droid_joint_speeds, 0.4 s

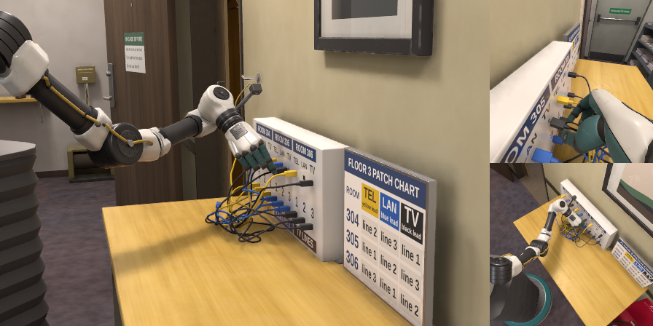R joints 39 14 61 -38 -102 134, 519 -507 167, 35 -42 -84, -77 -64 0, 6, tips 15 32 124, 15 62 125, 6 43 73, -10 40 66, -21 39 59. Torso joints 444. Base. Camera -886 -1275 496, 84 50 -19, 51 -86 -2

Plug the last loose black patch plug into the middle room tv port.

[0.02, -0.01, -0.05, -0.02, 0.02, 0.01, 1.00, 0.000, 0.010, 0.000, 0.001, -0.011, 0.000, 0.000, 0.000, 0.000, 0.000, 0.000, 0.000, 0.000, 0.000, 0.000, 0.000, 0.000, 0.000, 0.000]
